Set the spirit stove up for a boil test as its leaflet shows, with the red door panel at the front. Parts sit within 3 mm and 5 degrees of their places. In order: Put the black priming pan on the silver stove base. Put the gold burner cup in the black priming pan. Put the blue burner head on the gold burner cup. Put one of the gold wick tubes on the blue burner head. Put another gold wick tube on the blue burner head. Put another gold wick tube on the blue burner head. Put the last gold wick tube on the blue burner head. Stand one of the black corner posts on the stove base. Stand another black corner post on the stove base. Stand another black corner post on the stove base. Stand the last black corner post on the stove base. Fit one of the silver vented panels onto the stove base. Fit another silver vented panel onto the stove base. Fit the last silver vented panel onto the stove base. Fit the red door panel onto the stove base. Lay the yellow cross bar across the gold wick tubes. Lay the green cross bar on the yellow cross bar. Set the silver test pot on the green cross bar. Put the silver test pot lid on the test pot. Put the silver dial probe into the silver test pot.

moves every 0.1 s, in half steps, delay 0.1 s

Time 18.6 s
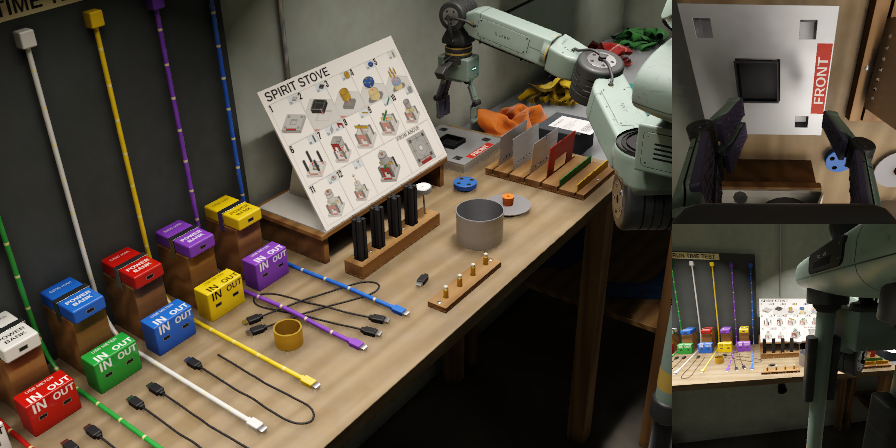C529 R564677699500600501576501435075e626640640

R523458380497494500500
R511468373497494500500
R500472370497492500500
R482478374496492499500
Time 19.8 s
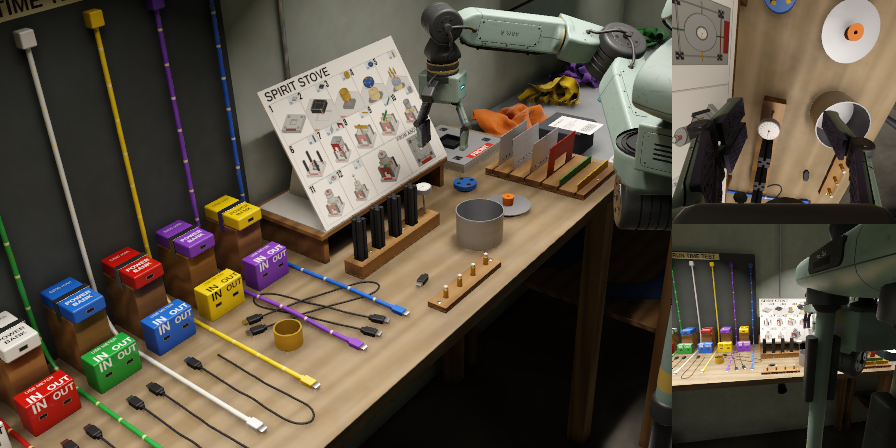C529 R544663625501600500588500452075e632626634

R412502404499488502500
R412504404499488502500
R410506400499490502500e390504480
R414508402499490502500e385518476
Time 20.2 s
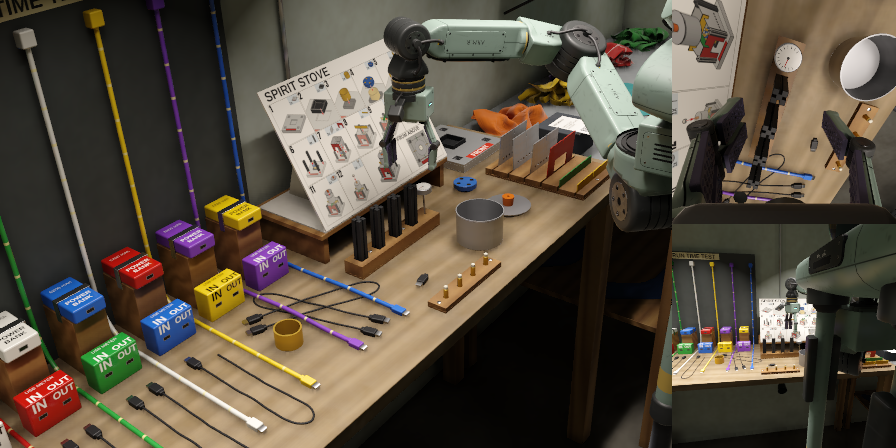C529 R527664607500600500591500458075e611623631

R417512404499490502500e391516468
R415514400499490502500
R417516397499490502500
R420518397502492501500
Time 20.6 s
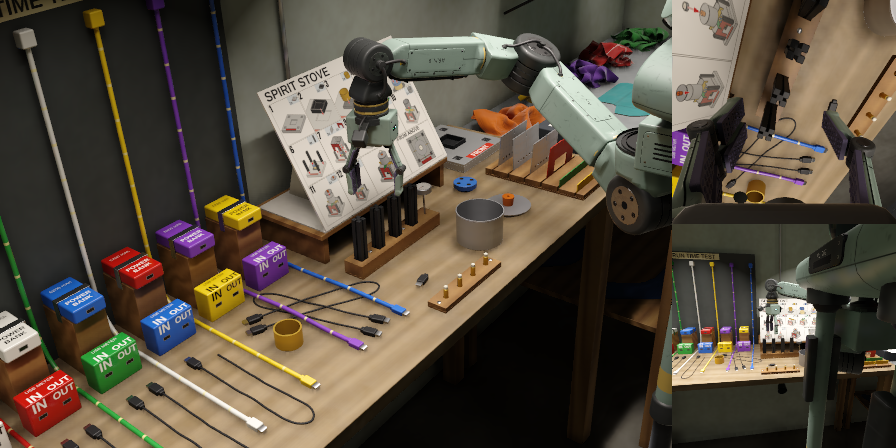C529 R509666586501600500594499465075e587625624

R423522397502492501500
R424524395499490502500
R427526397499492502500
R430530397500492503500
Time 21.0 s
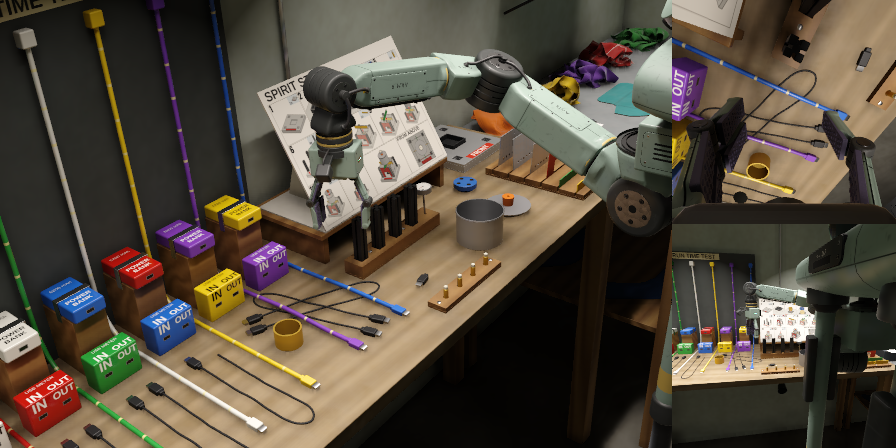C529 R490671561501600500596499472075e567627610

R431534395500492503500
R432540394499492502500
R436544396499492502500
R444550405500494503500
